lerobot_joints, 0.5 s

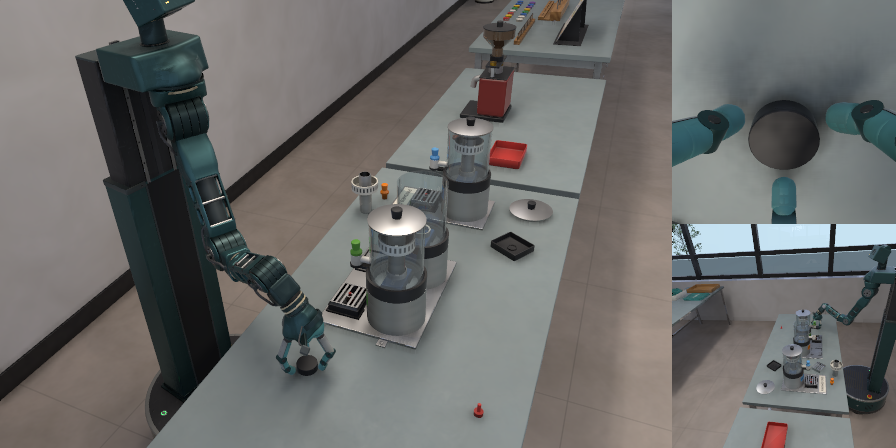R joints 20 21 94 21 -81 149, 527 -123 25, 0 0 -100, -97 -23 0, 62, tips 0 -38 152, 35 20 152, -35 20 152. Torso joints 611. Base. Camera 1209 -819 1008, -54 65 -54, 79 61 -5
{"j1.pos": 20.3, "j2.pos": 20.6, "j3.pos": 94.4, "j4.pos": 21.4, "j5.pos": -81.0, "j6.pos": 149.3, "grip.pos": 42, "thumb_x.pos": 0.0, "thumb_y.pos": -38.3, "thumb_z.pos": 152.4, "index_x.pos": 34.9, "index_y.pos": 20.1, "index_z.pos": 152.3, "middle_x.pos": -34.6, "middle_y.pos": 20.0, "middle_z.pos": 152.2, "t1.pos": 610.7, "forward.pos": 0.0, "left.pos": 0.0, "turn_left.pos": 0.0}

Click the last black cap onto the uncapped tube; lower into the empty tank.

{"j1.pos": 20.4, "j2.pos": 20.1, "j3.pos": 92.9, "j4.pos": 21.6, "j5.pos": -79.2, "j6.pos": 148.6, "grip.pos": 31, "thumb_x.pos": 0.0, "thumb_y.pos": -28.4, "thumb_z.pos": 152.4, "index_x.pos": 27.5, "index_y.pos": 16.2, "index_z.pos": 152.3, "middle_x.pos": -27.2, "middle_y.pos": 16.0, "middle_z.pos": 152.2, "t1.pos": 610.8, "forward.pos": 0.2, "left.pos": 0.0, "turn_left.pos": 0.0}
